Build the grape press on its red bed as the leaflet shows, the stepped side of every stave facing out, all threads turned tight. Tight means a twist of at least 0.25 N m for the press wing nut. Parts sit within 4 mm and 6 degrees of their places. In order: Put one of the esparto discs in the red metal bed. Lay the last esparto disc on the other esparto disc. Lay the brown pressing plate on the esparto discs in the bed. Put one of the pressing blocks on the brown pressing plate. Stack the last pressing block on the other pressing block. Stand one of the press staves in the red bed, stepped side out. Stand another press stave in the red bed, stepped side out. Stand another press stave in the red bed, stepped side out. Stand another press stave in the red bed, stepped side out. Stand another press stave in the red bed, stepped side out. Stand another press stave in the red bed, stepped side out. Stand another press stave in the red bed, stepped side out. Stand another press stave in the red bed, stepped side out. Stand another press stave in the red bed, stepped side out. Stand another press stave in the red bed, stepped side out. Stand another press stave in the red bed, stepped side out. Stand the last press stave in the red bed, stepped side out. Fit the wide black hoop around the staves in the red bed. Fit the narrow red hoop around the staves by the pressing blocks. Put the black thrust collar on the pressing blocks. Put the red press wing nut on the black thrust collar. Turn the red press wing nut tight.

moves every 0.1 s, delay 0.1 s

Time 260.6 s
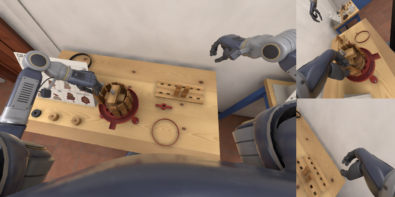C565 R577609351495599516472483594018t515530625i523564626m507563625r490540566l478540559e627562250 L439637322502600499400502492005t514465625i524446625m505444625r490457556l478458551e391603252 E495565

Lt502480492
hold
hold
hold
L501499498500497502500
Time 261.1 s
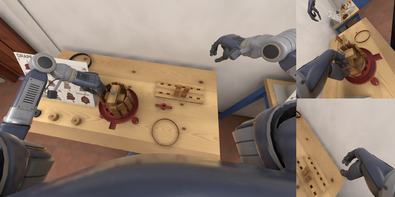C565 R577609351495599516472483594018t515530625i523564626m507563625r490540566l478540560e627562250 L441639322502600500400502492005t514465624i524446625m505444625r490457556l478458551e393605253 E495565

L502500497500494503500
L501501498500495502500
L500502499
L500505499
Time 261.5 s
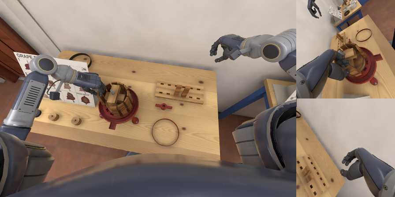C565 R577609351495599516472483594018t515530625i523564626m507563625r490540566l478540560e627562250 L441639322499600500401499486005t514465624i524446625m505444625r490457556l478458551e393605251 E495565

L500506499
hold
hold
hold
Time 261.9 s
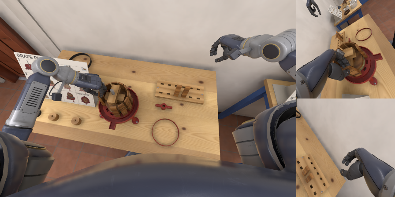C565 R577609351495599516472483594018t515530625i523564626m507563625r490540566l478540559e627562250 L441641322499600500401499486005t514465624i524446625m505444625r490457556l478458551e394606251 E495565

Lt503480493i497510496m500509496
hold
L499500499
hold
hold
